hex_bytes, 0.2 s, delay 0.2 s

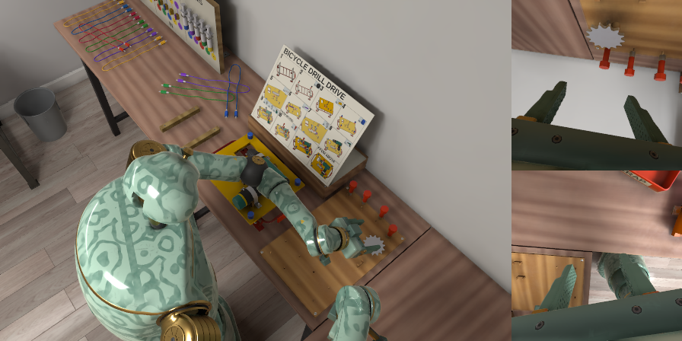R 210 1122 284, 0 100 0, -55 0 -84, 61. L 331 1199 581, 78 53 33, -40 0 92, 81. Base. Camera 1349, 0 83 56, 100 0 0

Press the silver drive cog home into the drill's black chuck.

80080080080080080072E9488038CC80080080043E800800800
